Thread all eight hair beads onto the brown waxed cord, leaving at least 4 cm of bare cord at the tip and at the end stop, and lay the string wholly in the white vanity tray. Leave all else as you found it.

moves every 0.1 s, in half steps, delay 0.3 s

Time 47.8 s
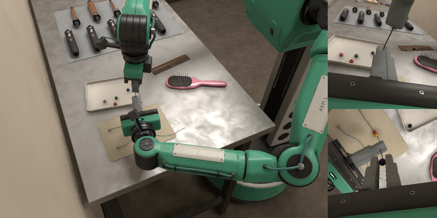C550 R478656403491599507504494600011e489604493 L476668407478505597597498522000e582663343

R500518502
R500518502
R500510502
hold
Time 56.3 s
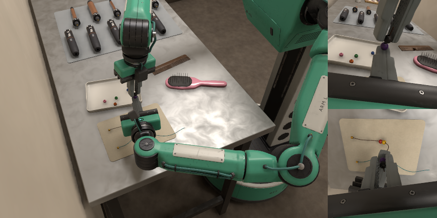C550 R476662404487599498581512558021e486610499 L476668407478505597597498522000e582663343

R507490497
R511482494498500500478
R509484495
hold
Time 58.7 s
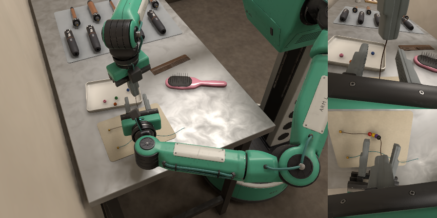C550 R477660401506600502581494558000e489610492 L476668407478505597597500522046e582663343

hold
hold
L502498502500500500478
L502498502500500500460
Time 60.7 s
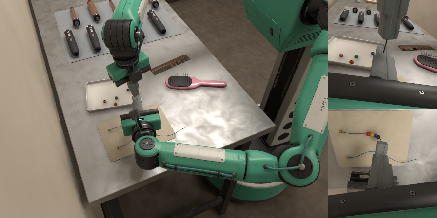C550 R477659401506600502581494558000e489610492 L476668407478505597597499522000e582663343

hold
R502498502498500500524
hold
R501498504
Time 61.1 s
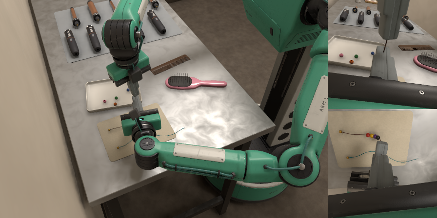C550 R477659401506600502581494558000e489610492 L476668407478505597597499522000e582663343

hold
R501494504
R502480502
R492468509
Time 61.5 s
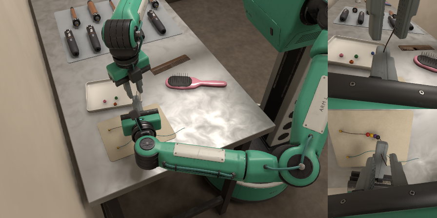C550 R477659401506600501581494558024e489610493 L476668407478505597597499522000e582663343

R469466527500506502500
R444476545500512502500
R426486557500516502500
R421500562500518502500
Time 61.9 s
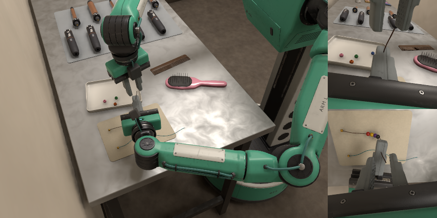C550 R477656402506600502581494558024e489608493 L477668407478505597597499522000e582663343

R423520560500518502500
R430542555499516504500
R440564547499518504500
R453580539499518504500
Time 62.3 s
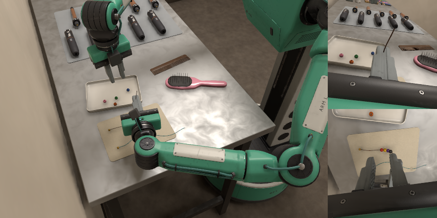C550 R461653413505600501588496548024e485607502 L476668407478505597597499522000e582663343

R467588527499516504500
R479590519501516504500
R490586512500516502500
R495572507500512502500
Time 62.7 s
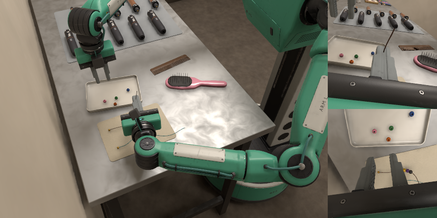C550 R447667422503600500593498536024e483613509 L476668407478505597597499523000e582663343

R499554506500508502500
R502534502500506502500
hold
R502502502
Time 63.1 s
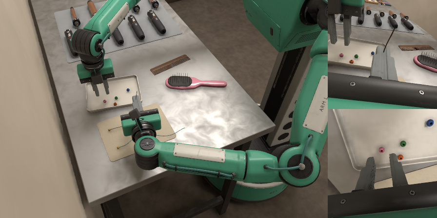C550 R444686425501600500597499525024e484623509 L476668407478505597597499522000e582663343

hold
hold
R501510504
R501522504
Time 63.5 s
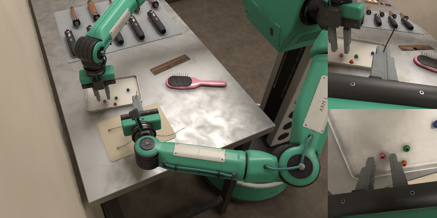C550 R444691425500600500597500522024e484625509 L477668407478505597597499522000e582663343

R503522505
R502512502
hold
hold
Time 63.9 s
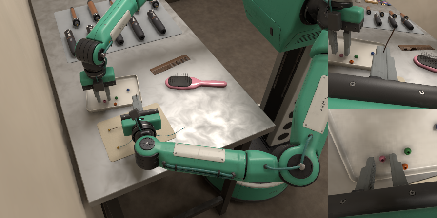C550 R443693425500600500597500522024e484627509 L477668407478505597597499522000e582663343

R503498505500500500485
hold
R502498502
hold
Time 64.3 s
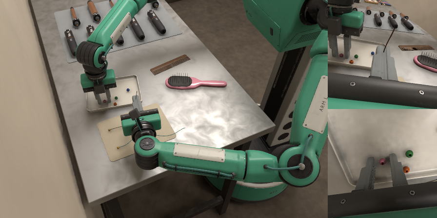C550 R443695425500600500597500523024e485627508 L476668407478505597597499522000e582663343

R502494502
R502480502500500502497
R504462503
R508438499e496484499
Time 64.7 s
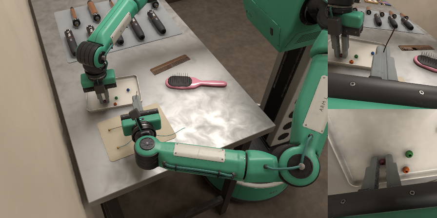C550 R444695425500600500597500523012e485627508 L476668407478505597597499522000e582663343

R513420494498500502500e494472501
R520410487497500504500
R529404483499500506500
R540408478499500504500
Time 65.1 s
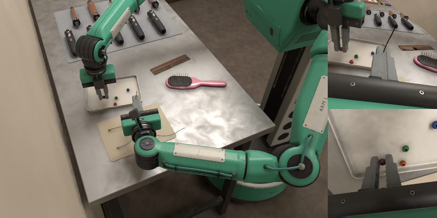C550 R445685425499600500597501523011e483623510 L477668407478505597597499522000e582663343

R547416471499500504500
R557426465499500504500
R565436460497500504500
R574448456497500506500
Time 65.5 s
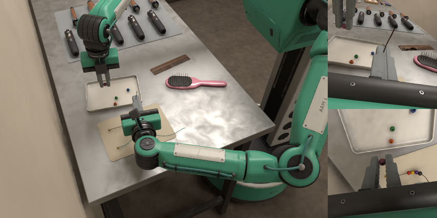C550 R450668421496600499597504523011e482614510 L477668407478505597597499522000e582663343

R577462454499500506500
R572478455499500504500
R561490462
R543498475498500502500
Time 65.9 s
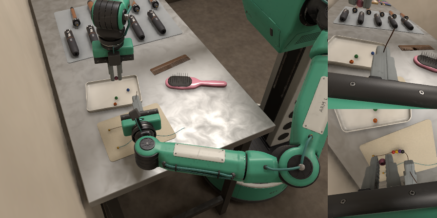C550 R464654412492600497597508522011e484607505 L477668407478505597597499522000e582663343

R529500485
R515500494
hold
hold
